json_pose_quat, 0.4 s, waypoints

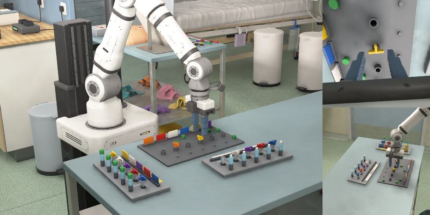R 495 115 919, 1 0 -100, 99 -11 1, 39. Base. Camera 1713 -1031 1604, -74 59 -34, 63 77 -3
{"arm": {"position": [0.495, 0.115, 0.919], "rotation": [0.003, 0.745, 0.667, 0.003], "gripper": 0.039}, "base": [0.000, 0.000, 0.000]}

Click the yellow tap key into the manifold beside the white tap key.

{"arm": {"position": [0.495, 0.114, 0.896], "rotation": [0.003, 0.745, 0.666, 0.003]}}
